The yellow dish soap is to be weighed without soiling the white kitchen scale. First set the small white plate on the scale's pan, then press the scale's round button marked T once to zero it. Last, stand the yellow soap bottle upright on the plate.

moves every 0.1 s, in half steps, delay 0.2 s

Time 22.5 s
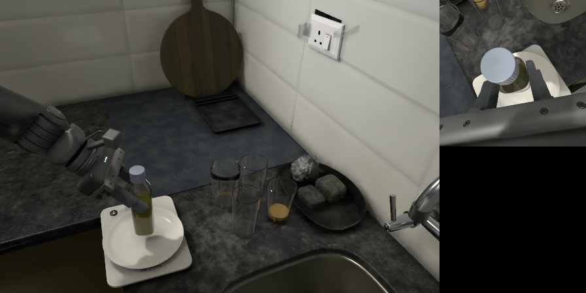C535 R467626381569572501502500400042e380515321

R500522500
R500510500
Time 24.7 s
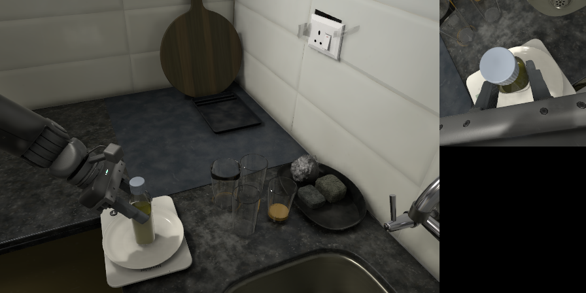C535 R467631381570571501502500400041e389516321

hold
hold
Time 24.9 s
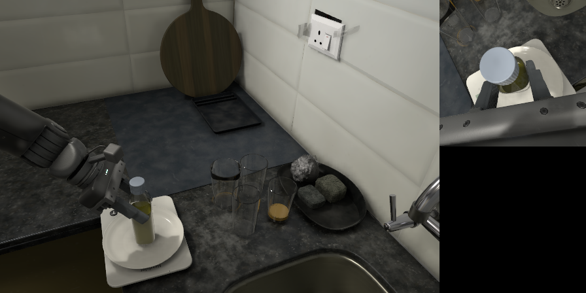C535 R467631381570571501502500400042e389516321

hold
hold
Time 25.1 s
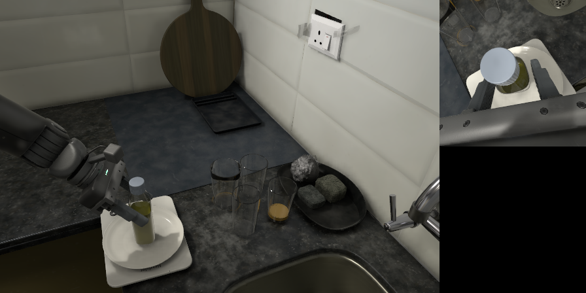C535 R467631381570571501502500400060e389516321

R500498500500500500508
R494490500
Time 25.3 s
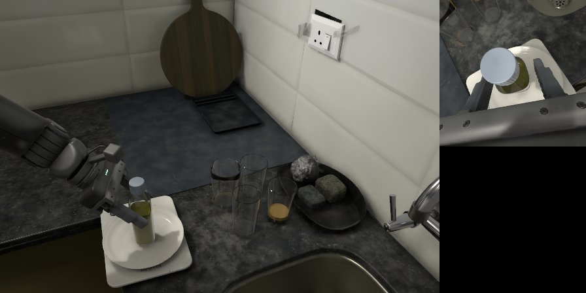C535 R467631381570571501502500400063e389516321

R486478500500500502513
R476452500
